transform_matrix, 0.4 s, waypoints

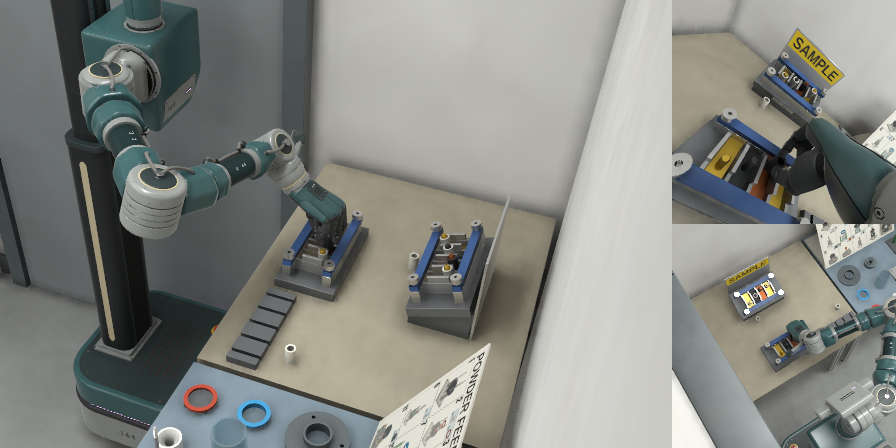R 496 -94 86, 8 0 -100, 100 -1 8, 7, tips 17 32 124, 16 62 125, 6 45 63, -10 43 56, -22 42 51. Base. Camera 909 -1338 1170, -24 74 -63, 94 34 5
matrix: 0.005 0.997 0.083 0.496 1.000 -0.005 0.000 -0.094 0.001 0.083 -0.997 0.086; gripper: 0.007; thumb: 0.017 0.032 0.124; index: 0.016 0.062 0.125; middle: 0.006 0.045 0.063; ring: -0.010 0.043 0.056; little: -0.022 0.042 0.051
base: 0.000 0.000 0.000

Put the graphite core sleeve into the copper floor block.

matrix: 0.002 0.997 0.083 0.496 1.000 -0.003 0.002 -0.094 0.002 0.083 -0.997 0.075; gripper: 0.000; thumb: 0.017 0.041 0.121; index: 0.017 0.054 0.123; little: -0.021 0.041 0.051
